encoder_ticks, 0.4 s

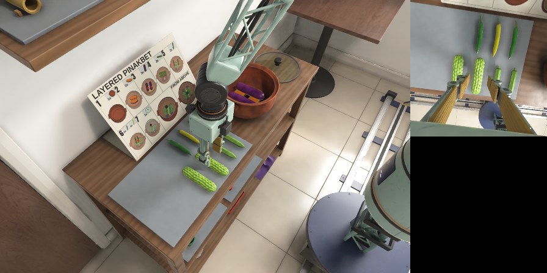R joints -29 45 112 -1 23 30, 662 342 856, 0 -1 -100, -1 -100 1, 58. Torso joints 156. Camera 357 786 1703, 35 -47 -81, -81 -59 -1
1722,2563,3317,2036,2314,2388,58,156

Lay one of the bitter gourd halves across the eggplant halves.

1722,2574,3319,2045,2299,2380,58,156
